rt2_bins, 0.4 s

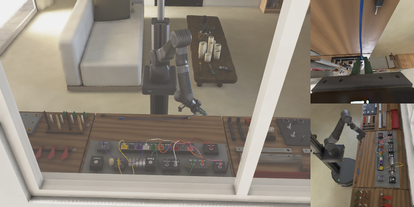R 410 307 78, -7 73 -68, -100 -10 0, 11. Base. Camera 1991 12 1422, -78 -2 -63, -3 100 0

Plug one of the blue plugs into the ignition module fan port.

0 153 108 179 80 123 160 255 128 128 128
